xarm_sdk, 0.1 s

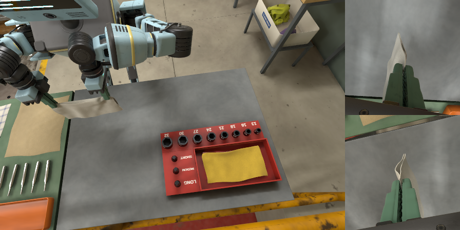R 467 -93 209, 14 7 -99, -99 -1 -14, 3. L 462 115 211, 16 -5 -99, 99 0 16, 3. Base. Camera 838 359 775, -42 0 -91, 12 99 -6
right.set_servo_cartesian([466.9, -93.1, 209.5, -172.1, 3.7, -89.1])
right.set_gripper_position(20)
left.set_servo_cartesian([462.1, 114.9, 210.9, 170.8, 3.0, 89.7])
left.set_gripper_position(22)
base.move(0.0, 0.0, 0.0)

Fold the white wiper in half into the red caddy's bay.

right.set_servo_cartesian([466.8, -92.4, 209.6, -172.0, 3.7, -89.1])
right.set_gripper_position(0)
left.set_servo_cartesian([462.1, 115.6, 210.8, 170.8, 3.0, 89.7])
left.set_gripper_position(42)
base.move(0.6, 5.9, 0.0)
